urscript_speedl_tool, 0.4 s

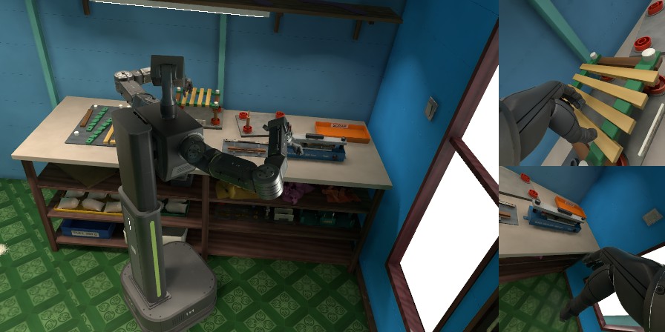R 241 908 1326, 0 100 0, 78 0 62, 81, tips 13 -10 103, 18 89 104, 3 90 105, -11 90 102, -24 88 86. L -281 993 2015, 0 100 1, -38 1 -93, 47, tips 12 -9 104, 18 -69 106, 4 -69 105, -11 -70 102, -23 -71 92. Base. Camera 1184, 5 59 80, 100 -8 0

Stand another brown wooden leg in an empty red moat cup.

speedl(in_tool([0.001, 0.000, 0.000, 0.00, 0.00, 0.00]), a=5) # right
rq_move(0) # right
set_thumb([0.000, 0.000, 0.000]) # right
set_index([0.000, 0.000, 0.000]) # right
set_middle([0.000, 0.000, 0.000]) # right
set_ring([0.000, 0.000, 0.000]) # right
set_little([0.000, 0.000, 0.000]) # right
speedl(in_tool([-0.239, 0.026, 0.004, 0.00, 0.00, -0.36]), a=5) # left
rq_move(103) # left
set_thumb([0.000, 0.000, 0.000]) # left
set_index([0.000, 0.000, 0.000]) # left
set_middle([0.000, 0.000, 0.000]) # left
set_ring([0.000, 0.000, 0.000]) # left
set_little([0.000, 0.000, 0.000]) # left
set_base([0.000, 0.000, 0.000])
